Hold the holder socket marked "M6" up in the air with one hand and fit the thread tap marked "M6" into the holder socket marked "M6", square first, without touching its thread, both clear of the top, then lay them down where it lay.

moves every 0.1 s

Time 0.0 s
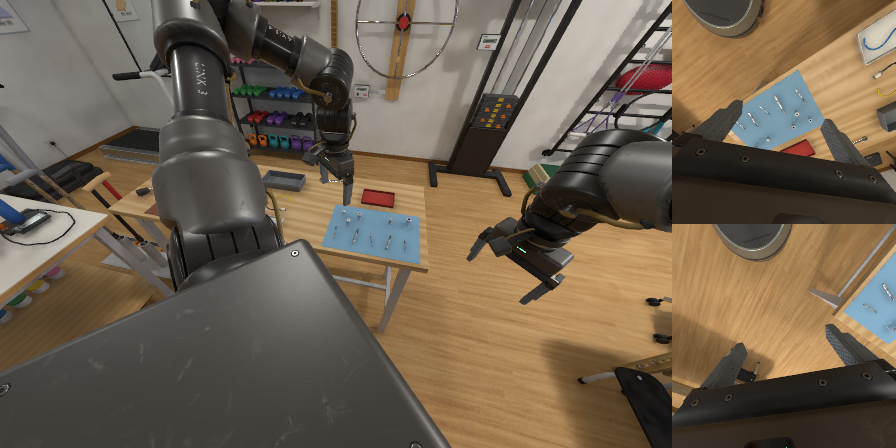C546 R585608311500600500447500585110e582515249 L499603379500600500447500585110e447503363

hold
hold
L498500501500499500500
L495499503501497499500
L492499506501495499500
L490499507501494499500
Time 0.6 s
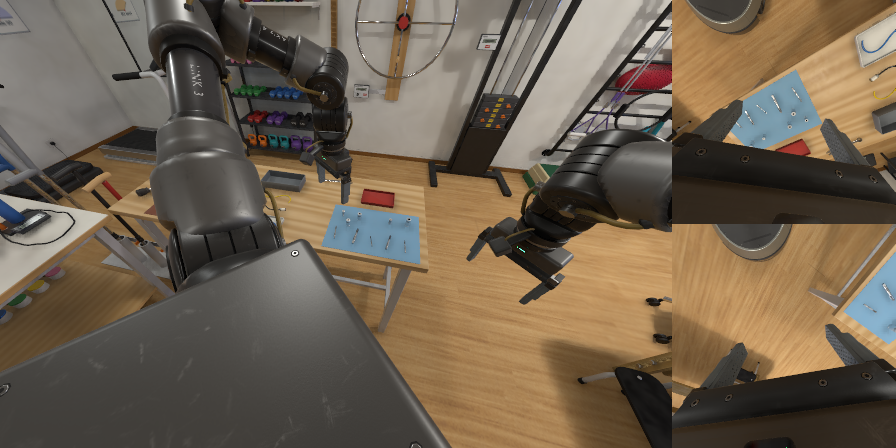C546 R585608311500600500447500585110e582515250 L497603381501600501443500582110e445504363

L487500509501492499500
L484500511501490498500
L481501511501488497500
L479503511501487497500
L478506510501487497500
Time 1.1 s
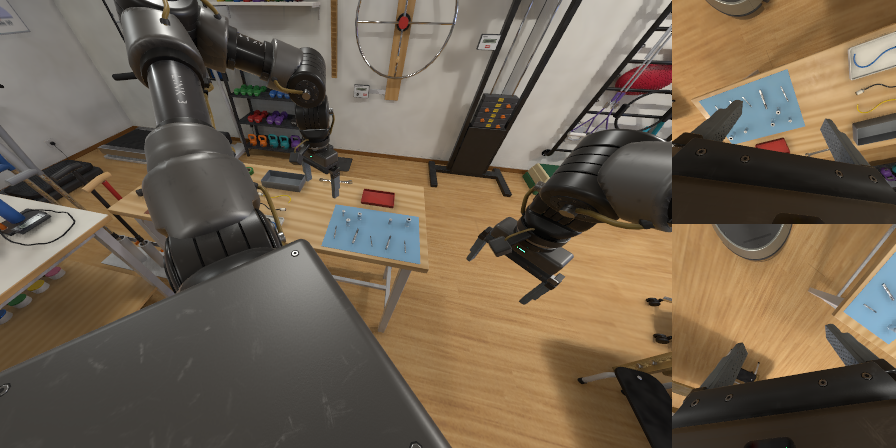C546 R585608311500600500447500585110e582515250 L488604387505600503428502570110e434508362

L478508510500486498500
L479511509499485497500e476519497
L479514507498485497500e475524498
L481518504497485497500e476528499
L483520502497485497500e480529500
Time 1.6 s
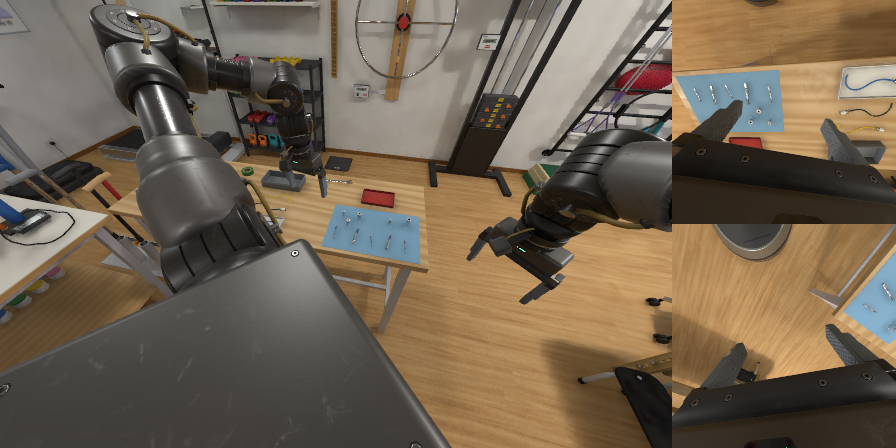C546 R585608311500600500447500585110e582515249 L477611391510599502413508548110e422519360

L487523500496486497500e482532501
L492525499496487498500e486533503
L497526497496488498500e491533504
L502526496495490499500e495534506
L506526495495491499500e501535508
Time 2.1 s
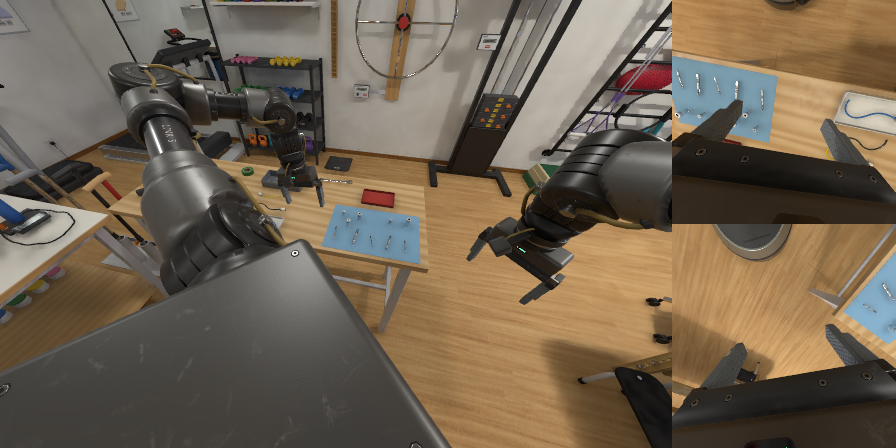C546 R585608311500600500447500585110e582515250 L475624390514599496405515528110e415536362

L509525495495492500500e504533509
L513523495496493500500e509531510
L516521495496495501500e512528512
L518518496497496502500e516522512
L519514497498497502500e518517513
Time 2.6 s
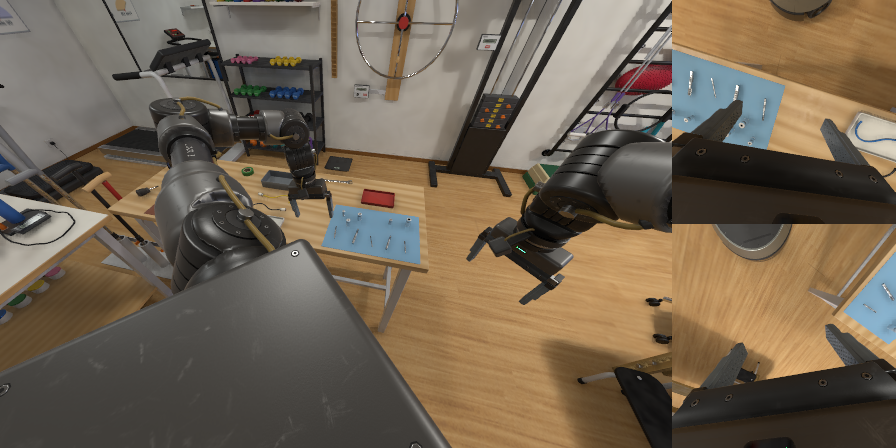C546 R585608311500600500447500585110e582515249 L482636387513599490403515517110e420550367

L519511498499498503500
R500499499 L519507501500499503500
L518505502501499503500e520509511
Re500499500 L517502504502499503500e521503510
L515499505502499504500e520500509
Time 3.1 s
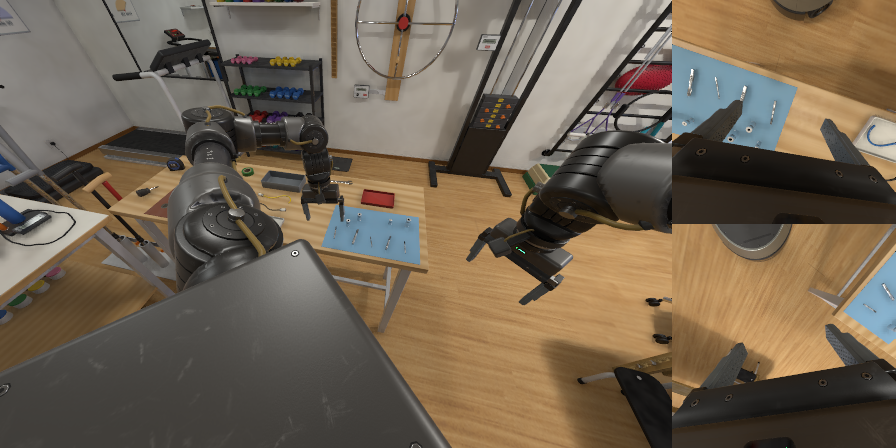C546 R585609311500600500447500585110e582515249 L491639388509599491402510514110e430556372

L514496507503500504500e520499509
L513494508504500504500e519496508
L510495507503500504500e516495507
L508494507503499503500e513495505
L506494507503499502500e510496504
